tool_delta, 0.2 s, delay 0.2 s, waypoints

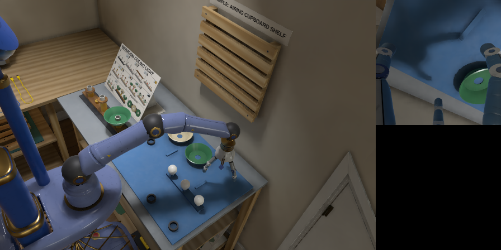R 252 1104 846, 0 100 0, -69 0 73, 142, tips 0 -83 147, 71 41 146, -71 41 146. Base. Camera 1200, 6 70 71, 100 -8 0

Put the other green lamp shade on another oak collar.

R500500500500500500499t500500500i500500500m500500500 B498540500
